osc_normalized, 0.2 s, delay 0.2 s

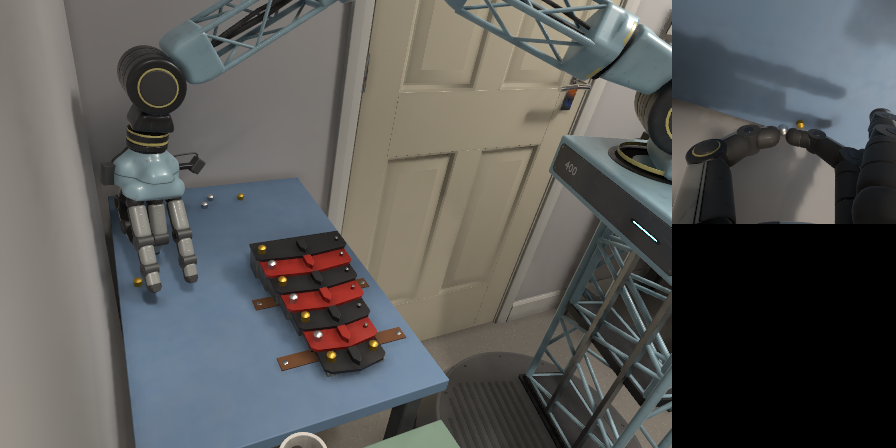R 928 -22 55, 14 9 -99, -57 82 -1, 6, tips 0 -17 158, 30 114 166, 0 12 160, -30 115 165. Camera 743 665 555, -17 -83 -54, -99 13 11

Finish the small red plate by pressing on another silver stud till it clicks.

[-0.287, 0.127, 0.007, -0.002, -0.010, -0.261, 1.00, 0.000, 0.006, -0.003, 0.000, -0.038, 0.025, 0.000, -0.007, -0.006, 0.000, -0.013, 0.008]
